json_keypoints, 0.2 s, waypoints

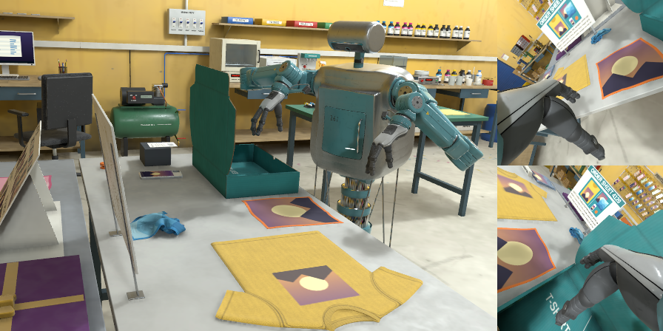R 542 -27 226, 0 0 -100, 100 0 0, 96, tips 15 -12 123, 21 106 124, 4 106 125. L 441 364 169, 0 0 -100, -100 0 0, 96, tips 15 12 123, 21 -106 124, 4 -106 125. Base. Camera 1772 1146 568, -67 -69 -27, -73 69 5
{"right": {"points": [542.4, -27.5, 345.9, 484.4, -27.3, 225.8, 600.4, -27.3, 225.9], "thumb": [15.0, -12.0, 123.1], "index": [21.2, 105.6, 124.3], "middle": [4.0, 106.3, 125.3]}, "left": {"points": [440.7, 363.4, 288.6, 382.7, 363.6, 168.6, 498.7, 363.6, 168.6], "thumb": [15.1, 12.0, 123.1], "index": [21.2, -105.6, 124.2], "middle": [4.1, -106.2, 125.3]}, "base": [0.0, 0.0, 0.000]}

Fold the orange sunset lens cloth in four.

{"right": {"points": [543.1, -25.4, 345.5, 485.0, -25.5, 225.5, 601.0, -25.5, 225.5]}, "left": {"points": [441.4, 365.3, 287.7, 383.4, 365.3, 167.7, 499.4, 365.3, 167.7]}, "base": [7.9, 25.1, -0.028]}
